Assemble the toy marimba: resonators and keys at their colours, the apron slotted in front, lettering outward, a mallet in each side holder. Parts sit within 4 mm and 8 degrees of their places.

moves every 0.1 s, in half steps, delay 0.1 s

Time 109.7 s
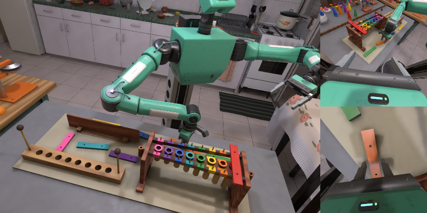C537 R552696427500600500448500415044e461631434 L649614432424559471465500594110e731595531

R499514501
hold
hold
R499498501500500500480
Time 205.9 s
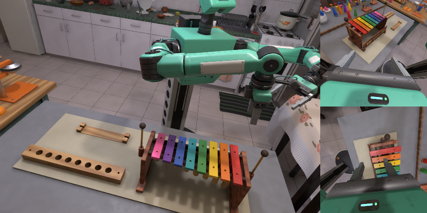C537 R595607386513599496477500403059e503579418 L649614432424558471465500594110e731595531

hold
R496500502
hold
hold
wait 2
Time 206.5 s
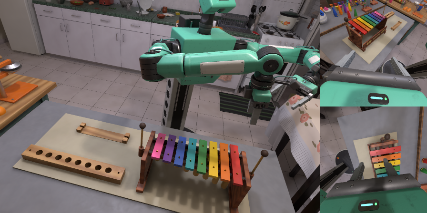C537 R595608386513599496477500403059e503579418 L649614432424558471465500594110e731595531

hold
hold
hold
hold
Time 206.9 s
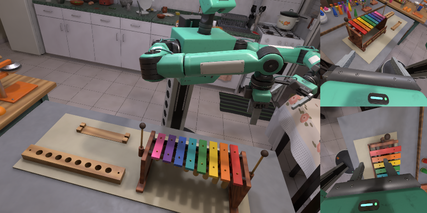C537 R595608386513599496477500403059e503579418 L649614432424558471465500594110e731595531

hold
hold
hold
hold
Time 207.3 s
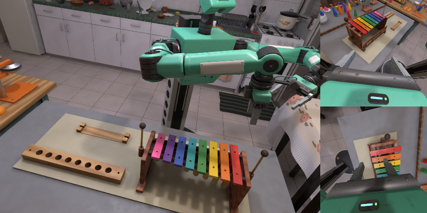C537 R595608386513599496477500403059e503579418 L649614432424558471465500594110e731595531

done
